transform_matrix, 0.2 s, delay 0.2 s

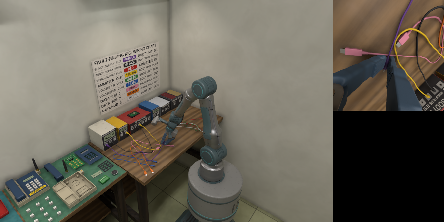R 448 -16 11, 35 17 -92, 83 41 39, 8. Base. Camera -455 1008 1087, 56 -66 -51, -77 -64 -1
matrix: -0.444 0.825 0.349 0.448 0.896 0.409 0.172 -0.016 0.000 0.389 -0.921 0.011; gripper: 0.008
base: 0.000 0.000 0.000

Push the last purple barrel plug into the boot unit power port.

matrix: -0.540 0.779 0.320 0.467 0.842 0.497 0.211 -0.009 0.005 0.383 -0.924 0.069; gripper: 0.006
